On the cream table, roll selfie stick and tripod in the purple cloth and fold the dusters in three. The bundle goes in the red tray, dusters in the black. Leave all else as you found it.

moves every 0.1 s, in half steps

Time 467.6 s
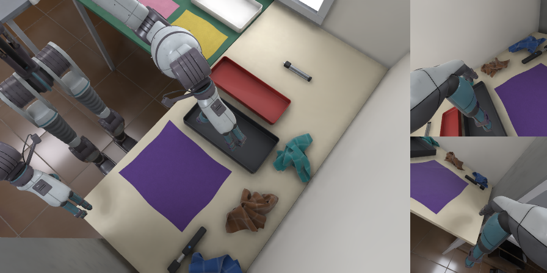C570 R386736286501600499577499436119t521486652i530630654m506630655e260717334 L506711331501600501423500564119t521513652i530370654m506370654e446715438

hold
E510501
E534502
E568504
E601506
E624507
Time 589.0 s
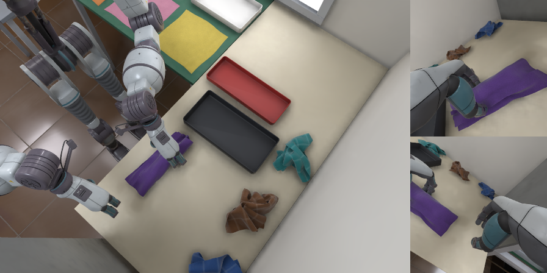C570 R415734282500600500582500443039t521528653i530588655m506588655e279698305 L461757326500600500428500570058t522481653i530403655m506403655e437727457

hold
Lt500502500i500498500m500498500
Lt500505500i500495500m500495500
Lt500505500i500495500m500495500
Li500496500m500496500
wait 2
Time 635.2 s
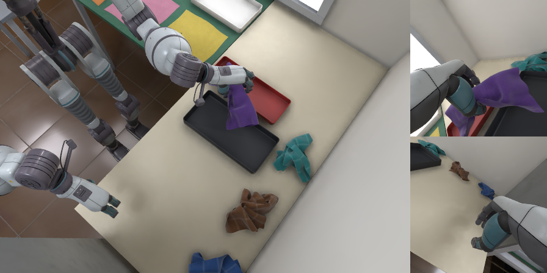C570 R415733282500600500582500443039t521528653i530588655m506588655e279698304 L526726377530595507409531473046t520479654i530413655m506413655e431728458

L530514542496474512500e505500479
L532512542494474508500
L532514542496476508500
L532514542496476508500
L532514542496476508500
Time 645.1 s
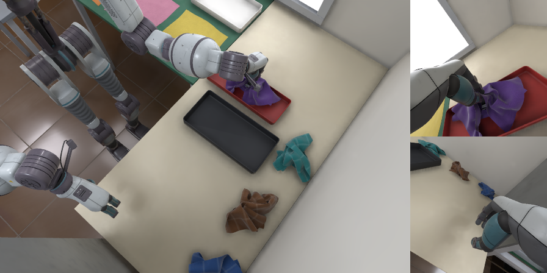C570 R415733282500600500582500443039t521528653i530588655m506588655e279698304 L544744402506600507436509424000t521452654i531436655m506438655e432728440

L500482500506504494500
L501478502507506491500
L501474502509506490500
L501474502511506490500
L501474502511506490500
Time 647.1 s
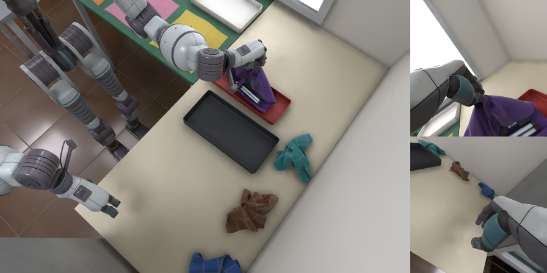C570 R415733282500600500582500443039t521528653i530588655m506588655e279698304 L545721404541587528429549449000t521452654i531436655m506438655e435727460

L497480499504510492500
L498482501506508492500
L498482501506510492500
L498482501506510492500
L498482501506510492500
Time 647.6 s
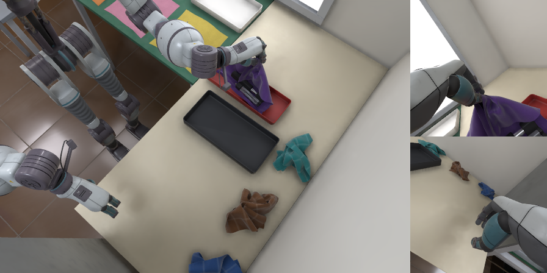C570 R415733282500600500582500443039t521528653i530588655m506588655e279698304 L545716404549583528429556458000t520452654i531436655m506438655e435727466

L498482501505508490500
L498482501506508492500e506492530
L498482501506510492500e509492531
L500482500504510492500e506492530
L498486501504508492500
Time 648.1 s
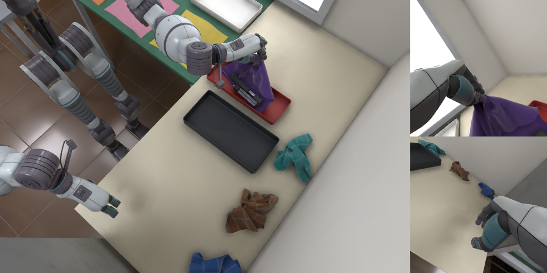C570 R415734282500600500582500443039t521528653i530588655m506588655e279698304 L545712404557577527430563466000t520452654i531436655m506438655e436725473

L497480499502506493500
L495486498502506495500
L497486497502506495500
L497486499502506493500
L497484499502506493500
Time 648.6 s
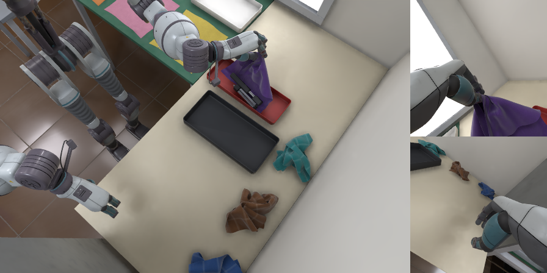C570 R415733282500600500582500443039t521528653i530588655m506588655e279698304 L545708404563574526432568471000t520452654i531436655m506438655e437724477

L497486499502506493500
L497484499502506495500
L497486499502506495500
L497484499502508493500
L497486499502508493500
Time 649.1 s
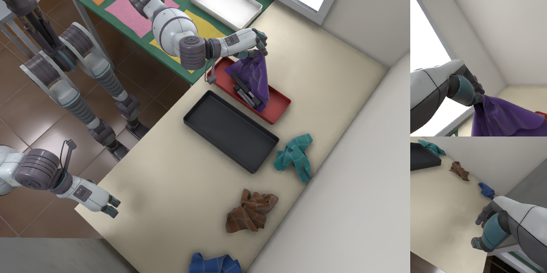C570 R415733282500600500582500443039t521528653i530588655m506588655e279698304 L544704403568570523435572476000t520452654i531436655m506438655e437723481

L496486499502506495500
L497486497502506495500e509492518
L497486497502506493500
L497486499502506493500
L497488499502504495500
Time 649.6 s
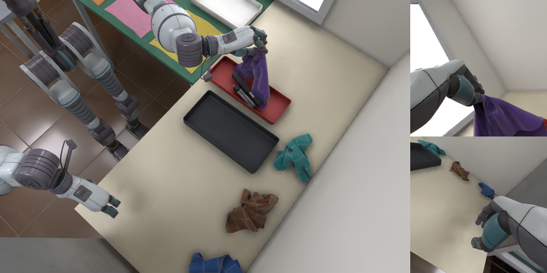C570 R415733282500600500582500443039t521528653i530588655m506588655e280698304 L544700402573566521437575481000t520452654i531436655m506438655e438721485

L497490499501504497500
hold
L500498500
hold
hold
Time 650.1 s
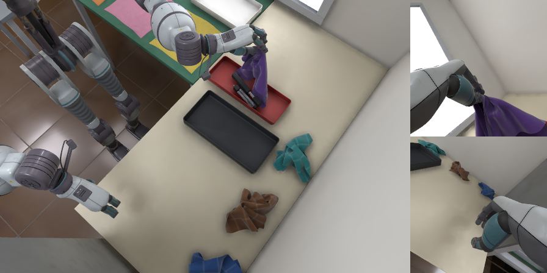C570 R415733282500600500582500443039t521528653i530588655m506588655e280698304 L543699402574565520438576483000t520452654i531436655m506438655e438720486

hold
hold
hold
hold
hold
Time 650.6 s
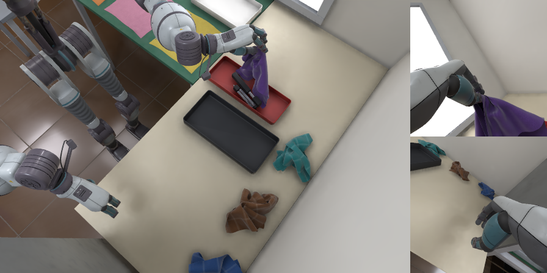C570 R415733282500600500582500443039t521528653i530588655m506588655e280698304 L543699402574565520438576482000t520452654i531436655m506438655e438720486

hold
hold
hold
hold
hold
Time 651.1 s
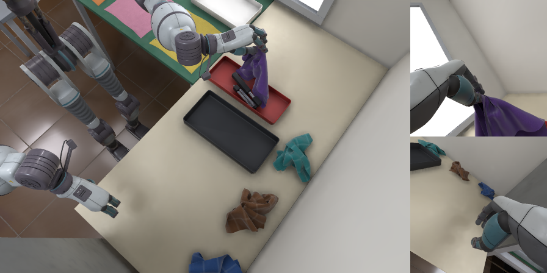C570 R415733282500600500582500443039t521528653i530588655m506588655e280698304 L543699402574565520438576482000t520452654i531436655m506438655e438720486

L500498500501500497500
L500494500501502497500
L501490502501504497500
L499484503501504497500
L499480503501506496500
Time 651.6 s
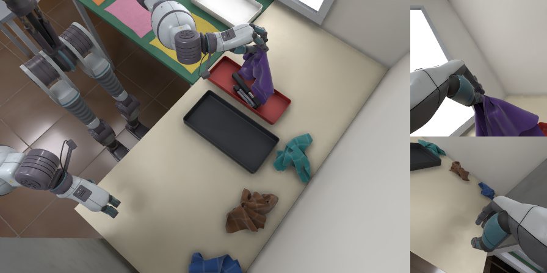C570 R415733282500600500582500443039t521528653i530588655m506588655e280698304 L543697402575563519439578484000t520452654i531436655m506438655e439720488

L498476501500506494500
L498476501500508494500e510486522
L498478501502508493500e512486523
L501478502502508495500e512486523
L501478502501506496500e509488518
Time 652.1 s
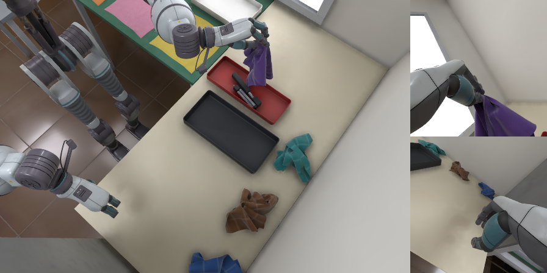C570 R415734282500600500582500443039t521528653i530588655m506588655e279698304 L543691402579559515442581489000t520452654i531437655m506438655e441717493

L500472500500506494500e509488518
L498476501500508494500
L498480501502508495500
L501474502500508494500
L500476500500508494500
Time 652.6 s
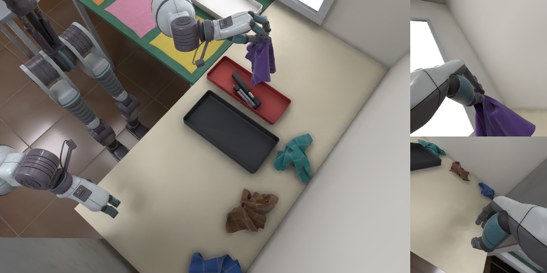C570 R415733282500600500582500443039t521528653i530588655m506588655e279698304 L543684402583555510445584493000t520452654i531437655m506438655e443714498

L499476498501508496500
L498472494501510496500
L497472491501512496500
L498474488501514496500e519478525
L499472485501516496500e522476526
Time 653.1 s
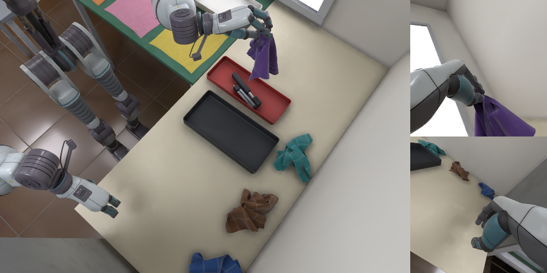C570 R415733282500600500582500443039t521528653i530588655m506588655e279698304 L543678400586552503448586498000t520452654i531437655m506438655e446710503

L499470485500516494500e521476522
L497470484499516496500e518480521
L497470484499514496500e518480521
L497470484499514496500
L496472482500516494500
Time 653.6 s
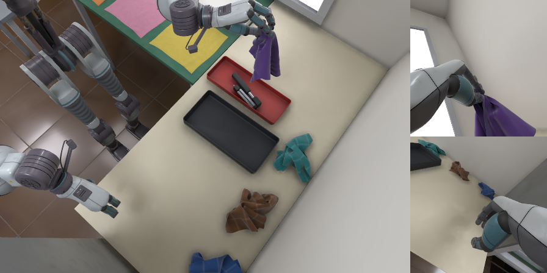C570 R415733282500600500582500443039t521528653i530588655m506588655e280698304 L542671396587549492451587504000t520452654i531437655m506438655e451705508

L492478477501518496500
L484484467499518498500
L477486459499518498500e515492499
L470494451500518500500e515496495
L466496446500520500500e514498491
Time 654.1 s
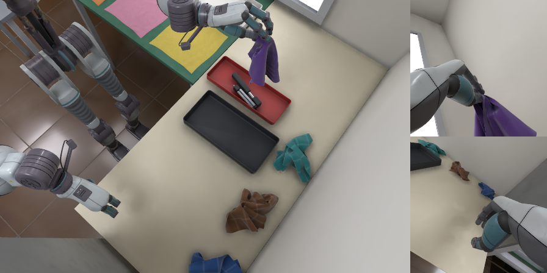C570 R415733282500600500582500443039t521528653i530588655m506588655e280698304 L538666387586547478455588512000t520452654i531437655m506438655e454702509

L464498445500520500500e512500485
L464498445500520500500e512502485
L465498444500520500500e514502485
L465500444498520501500e514502485
L465496444498520501500
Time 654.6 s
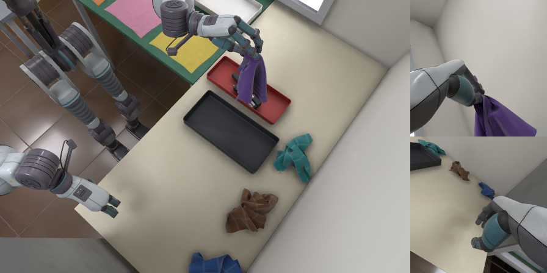C570 R415733282500600500582500443039t521528653i530588655m506588655e280698304 L529666372581547464457588519000t520452654i531437655m506438655e457703505

L465498444500520500500
L465498442500520500500
L465498444500522500500e519498481
L465498444500522500500e521496482
L465498444500520500500e522498479
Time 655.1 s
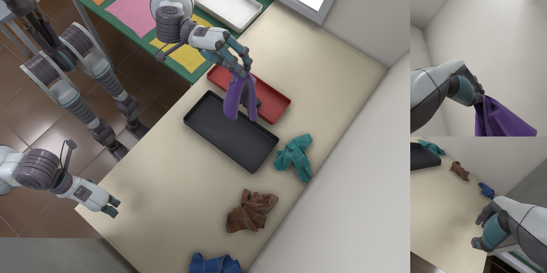C570 R415733282500600500582500443039t521528653i530588655m506588655e280698304 L519665357574547451461588526000t520452654i531437655m506438655e461704499

L465498444498520501500e519502474
L465498444500520500500e519500476
L465496444500520500500e520500474
L465496444500520500500e520498474
L465498444500522500500e522498473
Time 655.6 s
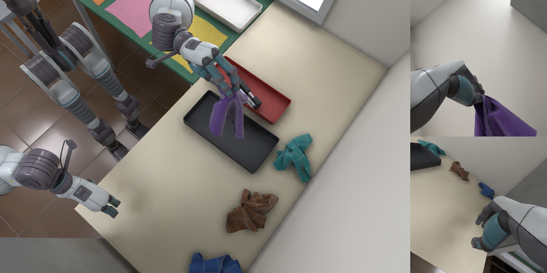C570 R415733282500600500582500443039t521528653i530588655m506588655e280698304 L511664344566547441465588531000t520452654i531437655m506438655e466705492

L465496444500522500500e522498471
L467500444500520500500e523500469
L467496444498520501500e522498467
L467498444498520501500e522496467
L465496444500520500500
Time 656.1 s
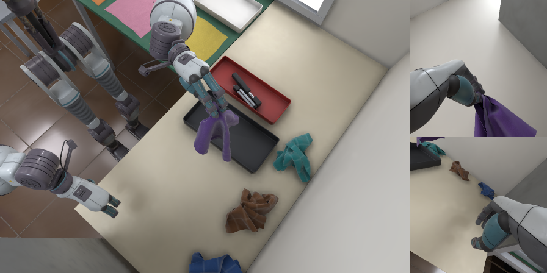C570 R415733282500600500582500443039t521528653i530588655m506588655e280698304 L501664328554546430472589537000t520452654i531437655m506438655e471705483

L469498449500518500500
L472500457500516500500
L480500469500512500500
L489498481500508500500
hold
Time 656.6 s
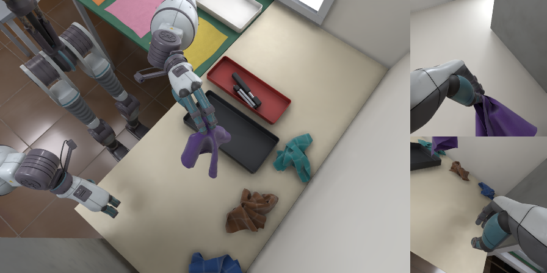C570 R415733282500600500582500443039t521528653i530588655m506588655e280698304 L495664317546546424477589540000t520452654i531437655m506438655e475704476

L497500499
hold
hold
hold
hold
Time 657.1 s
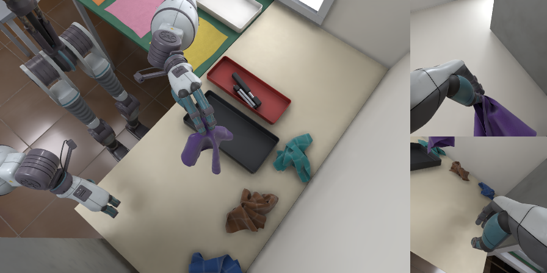C570 R415733282500600500582500443039t521528653i530588655m506588655e279698304 L495664317545546424477589540000t520452654i531437655m506438655e475704476

hold
L502500499
hold
hold
hold
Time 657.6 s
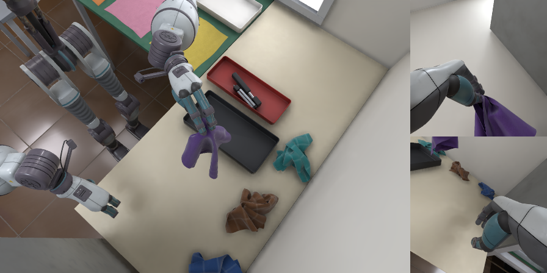C570 R415733282500600500582500443039t521528653i530588655m506588655e279698304 L495664317545546424477589540000t520452654i531437655m506438655e475704476

hold
hold
hold
hold
hold
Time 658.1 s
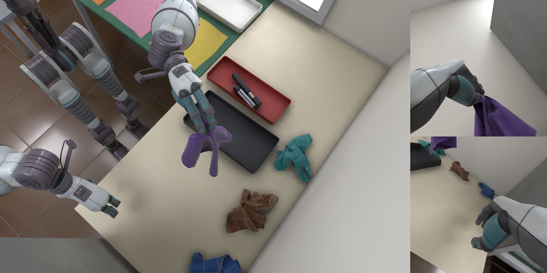C570 R415733282500600500582500443039t521528653i530588655m506588655e279698304 L495664317545546424477589540000t520452654i531437655m506438655e475704476

hold
hold
hold
hold
hold
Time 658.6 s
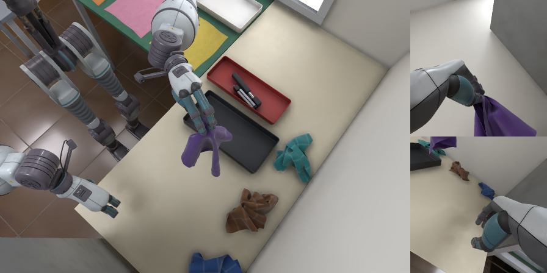C570 R415733282500600500582500443039t521528653i530588655m506588655e280698304 L495664317545546424477589540000t520452654i531437655m506438655e475704476

hold
hold
hold
hold
hold
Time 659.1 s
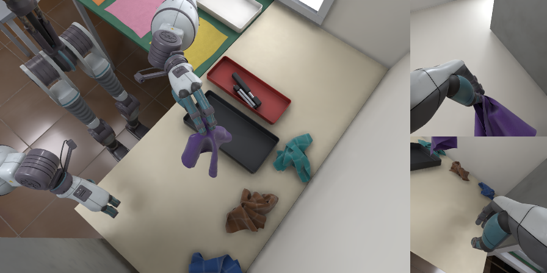C570 R415733282500600500582500443039t521528653i530588655m506588655e279698304 L495664317545546424477589540000t520452654i531437655m506438655e475704476

hold
hold
hold
hold
hold
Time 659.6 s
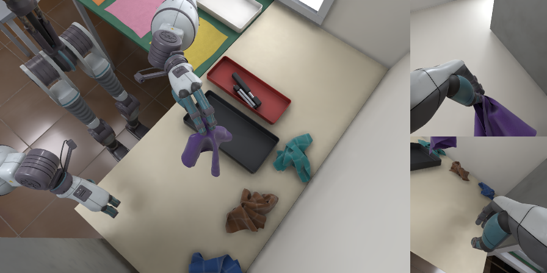C570 R415733282500600500582500443039t521528653i530588655m506588655e280698304 L495664317545546424477589540000t520452654i531437655m506438655e475704476

hold
hold
hold
hold
R503496501501502497500t500499500m500501500
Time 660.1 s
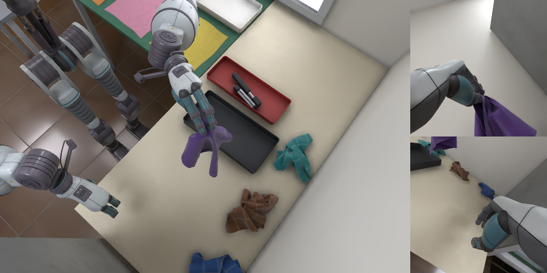C570 R415733282500600500582500443039t521528653i530588655m506588655e279698304 L495664317545546424477589540000t520452654i531437655m506438655e475704476

R505494502502504495500i500501500 L500498500
R509492507505508490500 L500494500
R514492510507510485500t500498500i499502500m500501500 L500492500498502501500
R517490513512514479500 L500490500
R519490517513516476500i500501500m500501500 L501488502497502499500
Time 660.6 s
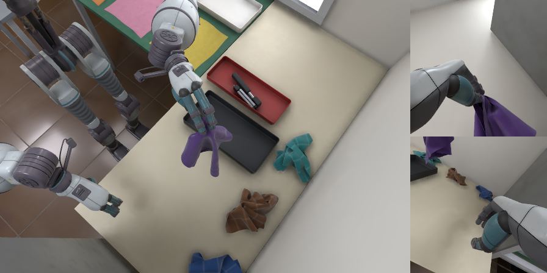C570 R419731284511599505578495437042t521527653i530590655m506589655e279701310 L495662317544546423477589540000t520452654i531437655m506438655e475704476

R519488517512516474500t500499500i500501500m500501500 L501486502
R519490519512516474500t500499500m500502500 L500488500497502499500
R519490517512516474500i500501500 L500488500
R519492519513518476500t500498500i500501500 L500488500497502499500
R521490518513518476500i500501500m500501500 L500486500e511490502
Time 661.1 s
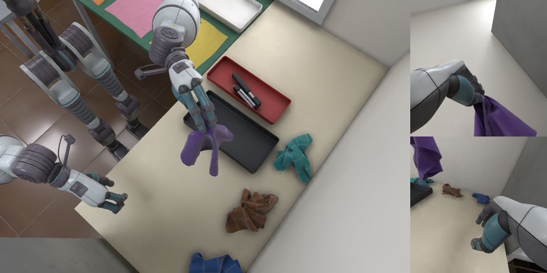C570 R424728289533593513566487426045t521526653i530591655m506591655e279709325 L495659317544544422478590538000t520452654i531437655m506438655e476703476

R522490520512516474500i500501500 L500488500497502499500e511490502
R521490518512516474500t500499500i500501500m500501500 L501488502e509492501
R519494519513518476500t500499500i500501500m500501500 L500492500499502498500e504498501
R519490519512518474500t500498500i500501500m500501500 L500486500497502499500
R519490519512516474500i500501500m500501500 L500488500497502499500
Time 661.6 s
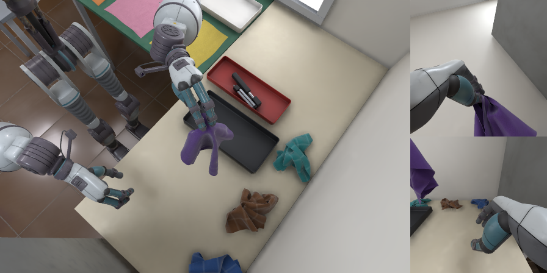C570 R430725293554582517551484415049t521524653i530592655m506593655e282717344 L495656317543542420480591537000t520452654i531437655m506438655e478701476

R519492519510516475500i500502500m500501500 L501488502497502499500
R522492520513516476500 L500488500
R523494522513518476500t501498500m500501500 L502488499497502499500
R522492520513518476500m500501500 L502488499
R522492520512518474500i500501500m500502500 L501488502497502499500
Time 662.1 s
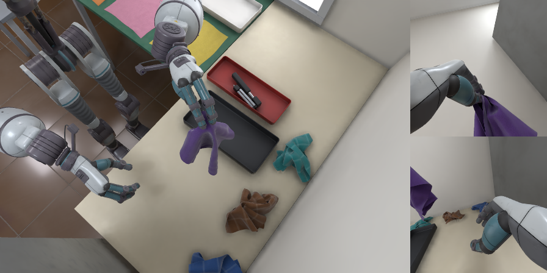C570 R436722298572567516535484407052t521522653i530594655m506594655e289722365 L495653317542541419481591536000t520452654i531437655m506438655e479701476

R522492520512516474500t500499500e523508570 L501486502
R522492520513516476500t500499500i500502500e516504556 L500488500497502499500
R520494521513516476500m500501500e514500550 L499488498
R522492520512518474500t500498500m500501500e521500558 L500488500497502499500
R522496520513518476500i500501500e526500561 L501490502
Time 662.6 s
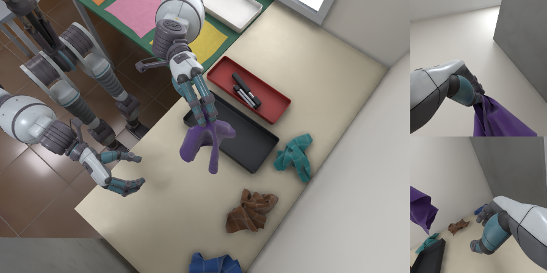C570 R442719303587548511518489402056t521520653i530596655m506596655e294723381 L495649317541539417483592535000t520452654i531437655m506438655e480700476

R523492522513516476500t500498500i500501500m500501500e531500563 L501490502499502498500
R523490522513514476500i500501500e528500560 L500488500497502499500
R514498514507510485500e508498523 L500496500
Re482500479
Re469498447
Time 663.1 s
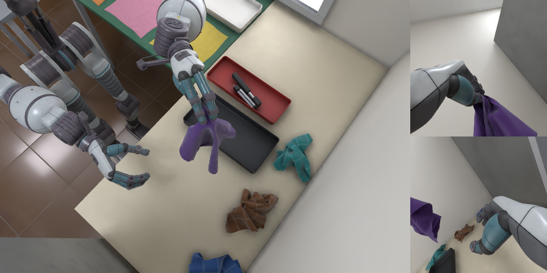C570 R447717307594534505507495400058t521519653i530597655m506597655e297723389 L495647318540537416483593533000t520452654i531437655m506438655e481699476

Re466498440
Re467496437
Re467496437
R502496499e472494432
Re470492428
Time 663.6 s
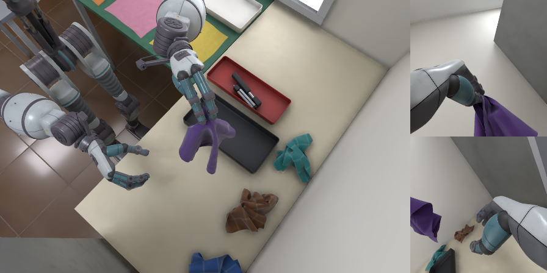C570 R447717307594534505507495400058t521519653i530597655m506597655e289722374 L495648317540538417483593534000t520452654i531437655m506438655e481699476

Re474490426
Re473488425
R503500501501502497500i500501500m500501500e484492448 L500498500
R509496507505506490500e508504510 L500494500500502500500
R513496512508508487500e526512556 L501492502
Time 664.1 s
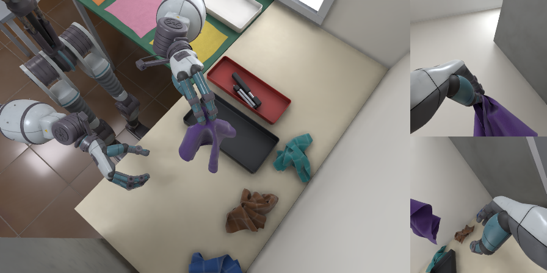C570 R447717306594533504506496400059t521519653i530597655m506597655e285721362 L495647317540538417483593534000t520452654i531437655m506438655e482699476

R511498513507508489500e526512563 L501496504
R509496507504506492500e519508542 L501494502
hold
L499500496499500498500
hold
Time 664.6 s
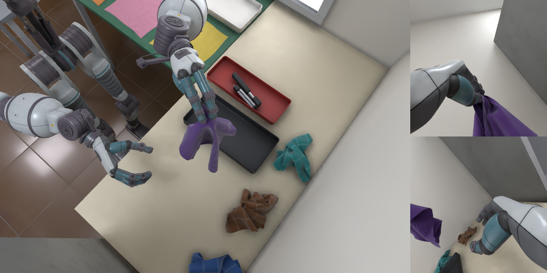C570 R449716308597526500501500400059t521519653i530598655m506598655e290723371 L495646317540537416484593534000t520452654i531437655m506438655e482698476

hold
hold
R501500502
hold
R499504503
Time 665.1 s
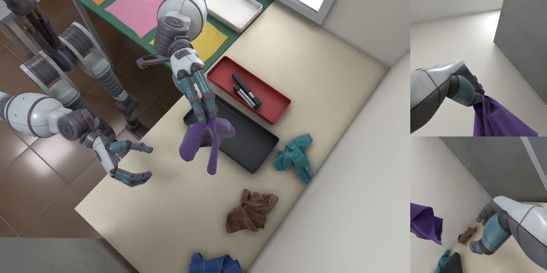C570 R449716308597526500501500400059t521519653i530598655m506598655e290723371 L495646317540537416484593533000t520452654i531437655m506438655e482699476

hold
hold
hold
hold
hold
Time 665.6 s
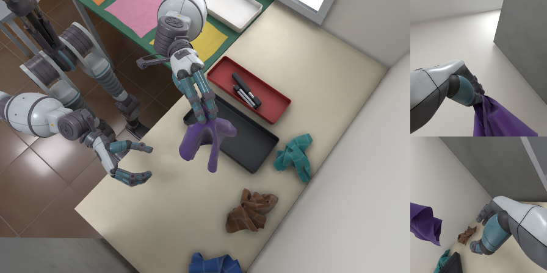C570 R449716308597526500501500400059t521519653i530598655m506598655e289722372 L495646317540537416484593533000t520452654i531437655m506438655e482699476

hold
hold
hold
hold
hold
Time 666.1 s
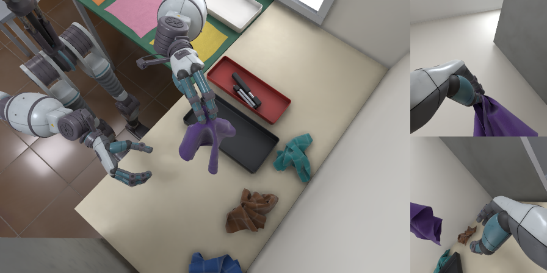C570 R449717308597526501501500400059t521519653i530598655m506598655e289722372 L495646317540537416484593533000t520452654i531437655m506438655e482699476

hold
hold
hold
hold
hold
